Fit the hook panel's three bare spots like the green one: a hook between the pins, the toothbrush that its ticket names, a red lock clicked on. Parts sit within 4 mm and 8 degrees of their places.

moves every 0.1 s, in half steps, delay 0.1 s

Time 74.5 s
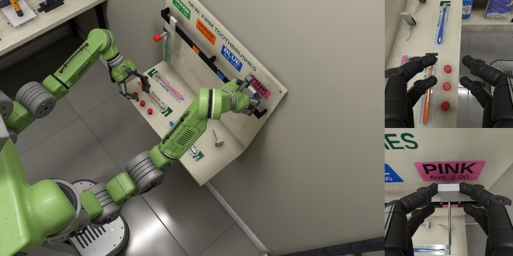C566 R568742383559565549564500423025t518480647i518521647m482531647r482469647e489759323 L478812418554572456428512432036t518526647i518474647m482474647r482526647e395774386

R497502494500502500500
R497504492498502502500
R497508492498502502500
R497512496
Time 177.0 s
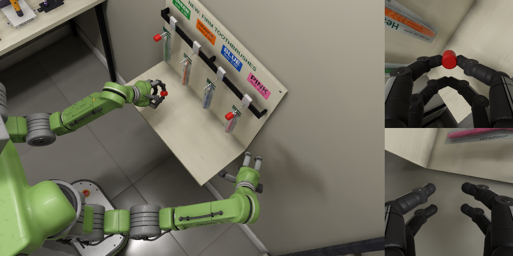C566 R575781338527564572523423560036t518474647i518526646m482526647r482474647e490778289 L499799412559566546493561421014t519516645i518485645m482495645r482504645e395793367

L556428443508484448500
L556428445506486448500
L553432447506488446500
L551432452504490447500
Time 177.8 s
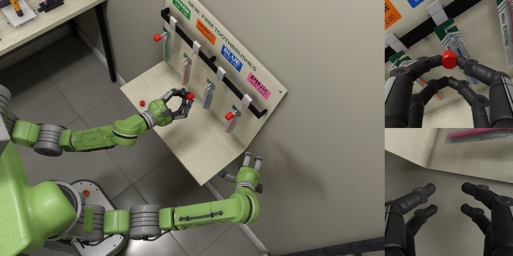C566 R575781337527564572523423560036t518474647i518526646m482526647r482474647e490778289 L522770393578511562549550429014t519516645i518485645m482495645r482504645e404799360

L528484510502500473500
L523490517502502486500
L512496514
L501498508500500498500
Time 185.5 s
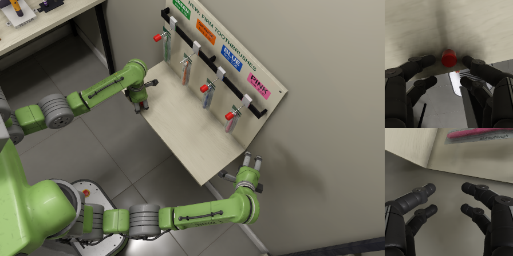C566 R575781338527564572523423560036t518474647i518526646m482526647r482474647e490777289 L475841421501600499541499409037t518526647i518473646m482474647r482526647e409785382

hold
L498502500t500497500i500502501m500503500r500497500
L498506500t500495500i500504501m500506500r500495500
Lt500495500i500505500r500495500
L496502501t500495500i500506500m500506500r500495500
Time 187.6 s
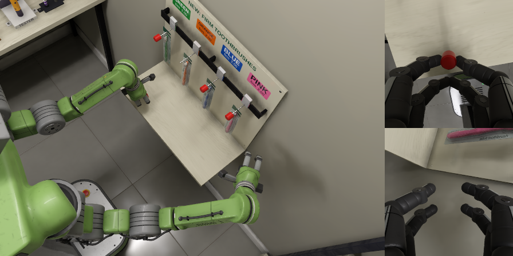C566 R575781338527564572523423560036t518474647i518526646m482526647r482474647e490777289 L479828421518597514545504411014t518514645i518484646m482497645r482506645e401788375

L538408486535490450500
L538408486533492450500
L538406484533494448500
L536406484533494448500
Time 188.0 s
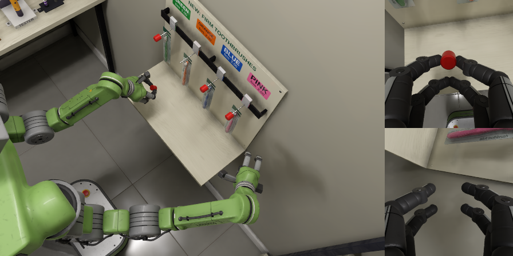C566 R575781337527564572523423560036t518474647i518526646m482526647r482474647e490777289 L489806419551576541554509416014t518514645i518484646m482497645r482506645e392793369

L536406484533494448500
L534410485531494449500
L534414487531496449500
L535420491531496449500
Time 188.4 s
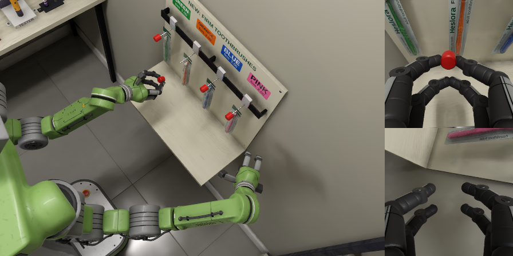C566 R575781338527564572523423560036t518474647i518526646m482526647r482474647e490777289 L497786416570543557561506421014t518514645i518484646m482497645r482506645e388798365

L536430497529498451500
L533446503524500458500
L530464510519500467500
L527480516513500478500
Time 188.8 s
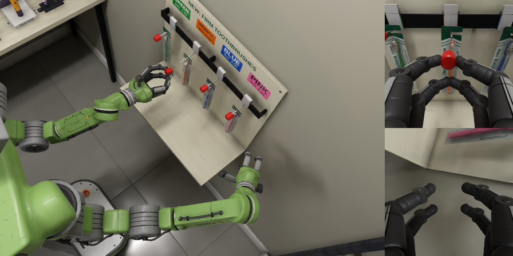C566 R575781338527564572523423560036t518474647i518526646m482526647r482474647e490777289 L504772415577511563563502423014t518514645i518484646m482497645r482506645e389802364

L525490520508500489500
L514496514503500495500
L503500506
hold
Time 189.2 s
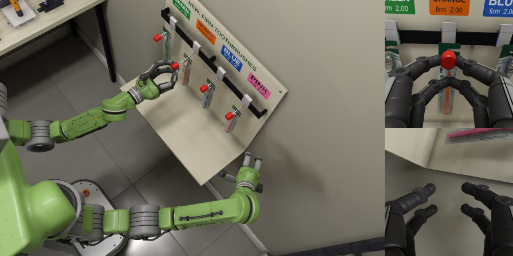C566 R576781338527564572523423560036t518474647i518526646m482526647r482474647e490777289 L510767418577495563563500423014t518514645i518484646m482497645r482506645e393804365

hold
L500498502500498500500
L505498505500494500500
L509498507
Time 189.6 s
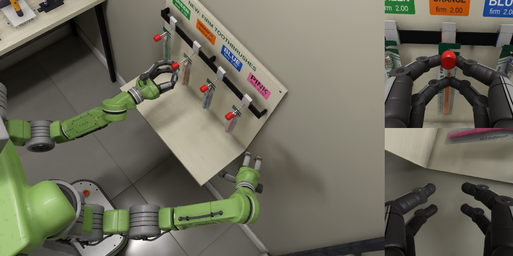C566 R575781337527564572523423560036t518474647i518526646m482526647r482474647e490777289 L510767419577495564564500423014t518514645i518484646m482497645r482506645e393804365

L510498511
L510498513
L508498511
L503498506
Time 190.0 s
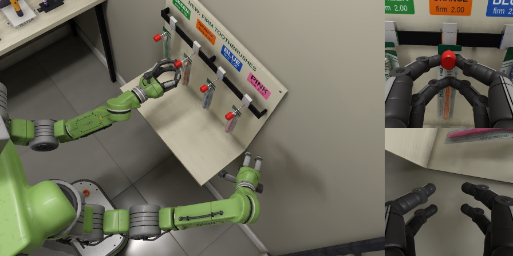C566 R576781338527564572523423560036t518474647i518526646m482526647r482474647e490777289 L513767421576495565565500424014t518514645i518484646m482497645r482506645e396803366

hold
hold
hold
L505498507
L512498512
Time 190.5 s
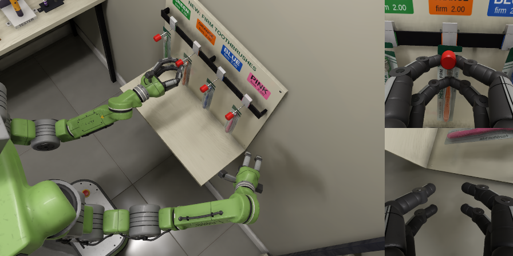C566 R575781338527564572523423560036t518474647i518526646m482526647r482474647e490777289 L513767421576495565565500424014t518514645i518484646m482497645r482506645e397803366

L517498516
L519498521t501467479
L519500521
hold
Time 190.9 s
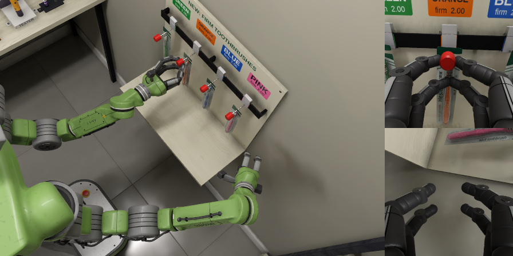C566 R575781337528564572522423560036t518474647i518526646m482526647r482474647e490777289 L515766422576494565565500424014t518513644i518484645m482497645r482506645e400802367

hold
hold
L503504506
L491504497
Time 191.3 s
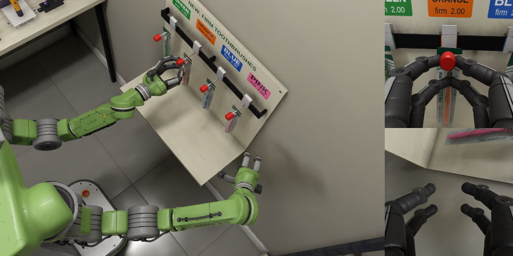C566 R575781337528564572522423560036t518474647i518526646m482526647r482474647e490777289 L515766422575494565565500424013t519513644i518484645m482497645r482506645e400802367

L489504496
L487500494
L487498494
L489498494t499466478
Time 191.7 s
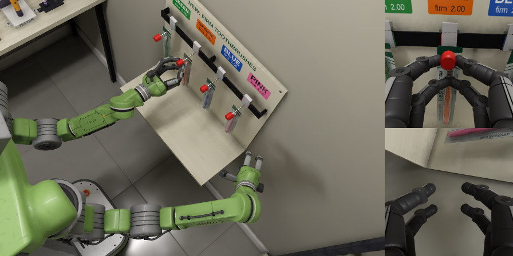C566 R576782338527564571523424560036t518474647i518526646m482526647r482474647e490777289 L515767422576495565565500424014t519514645i518484646m482497645r482506645e398803367

hold
hold
hold
Lt499482491i500534481m500530479r500470480
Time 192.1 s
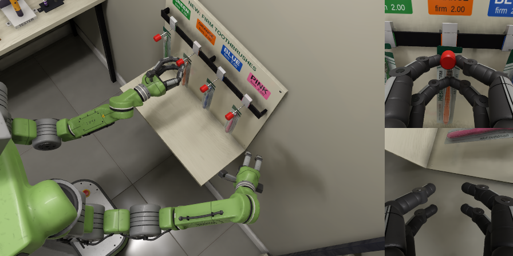C566 R576782338527564572523423560036t518474647i518526646m482526647r482474647e490777289 L514767422576496565565500424014t519514645i518484646m482497645r482506645e398803367

Lt500517499i500493499m500491500r500510500
Lt500520498i500490498m500489500r500512500
Lt500519497i500490498m500488501r500513501
Lt500506500i500488501m500485502r500515502
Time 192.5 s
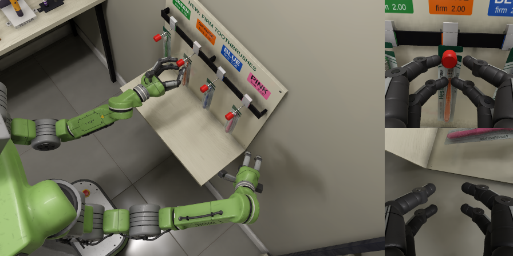C566 R575781338527564572523423560036t518474647i518526646m482526647r482474647e490777289 L513767421576495565565500424036t519530643i518478644m482490645r482514645e397803366

Lt500495503i500496502m500486502
Lt500492504i500499502
Li500502501
hold
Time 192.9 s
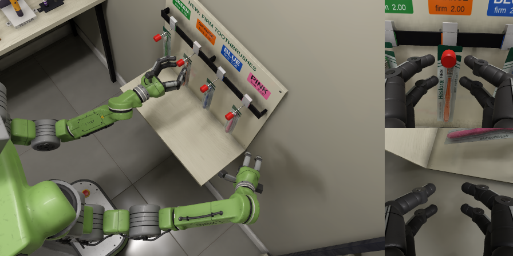C566 R575781337527564572523423560036t518474647i518526646m482526647r482474647e490777289 L513767421576495565565500424041t519529646i518472646m482476647r482525647e397803366

hold
hold
hold
L475500484t500503500i500497500m500496500r500503500
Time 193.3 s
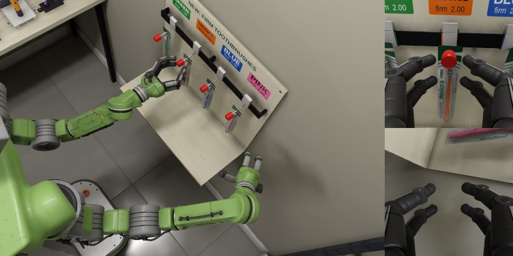C566 R575781338527564572523423560036t518474647i518526646m482526647r482474647e490777289 L513767421576495565565500424037t519527647i518474646m482474647r482526647e397803366

L454500466t500508500i500492500m500491500r500509500
L438490453493500509500t500513500i500487500m500486500r500514500
L434476449485500519500t500511500i500489500r500512500
L440462454481500523500
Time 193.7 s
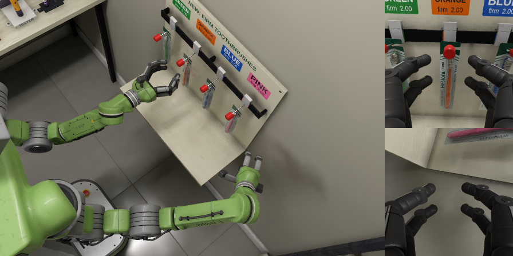C566 R575781338527564572523423560036t518474647i518526646m482526647r482474647e490777289 L505766414576500565565500424057t519537647i518464646m482464647r482536647e391804364

L452460463479500523500
L466462473481500523500i500498500
L473468480485500521500m500499500
L482476487488500516500
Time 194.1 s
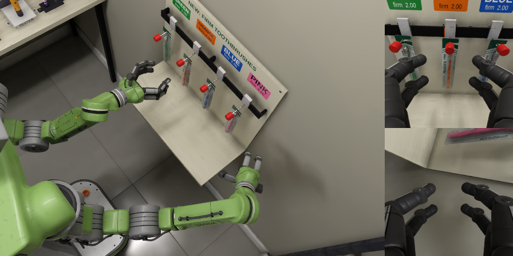C566 R575781337527564572523423560036t518474647i518526646m482526647r482474647e490777289 L496759407574521564565501424065t519541647i518460646m482460647r482541647e391798363

L487484494490500512500
L491490497
hold
hold
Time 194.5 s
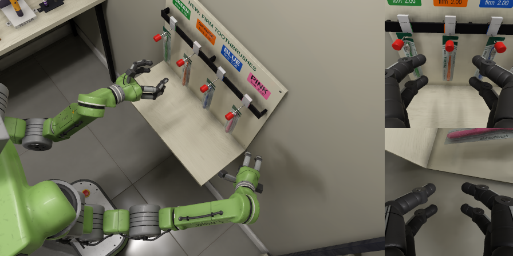C566 R575781338527564572523423560036t518474647i518526646m482526647r482474647e490777289 L494757405573529562565501424066t519541647i518459646m482459647r482541647e395794363

hold
hold
hold
hold
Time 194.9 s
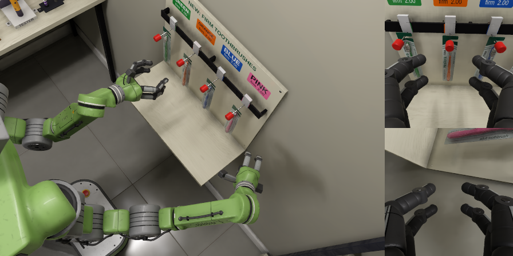C566 R575781338527564572523423560036t518474647i518526646m482526647r482474647e490777289 L494757405573529562565501424066t519541647i518459646m482459647r482541647e395794363

hold
hold
hold
hold
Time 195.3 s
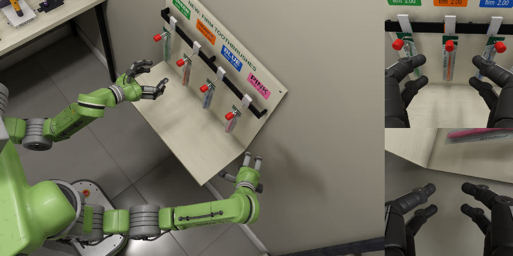C566 R575781338527564572523423560036t518474647i518526646m482526647r482474647e490777289 L494757405573529562565501424066t519541647i518459646m482459647r482541647e395794363

done
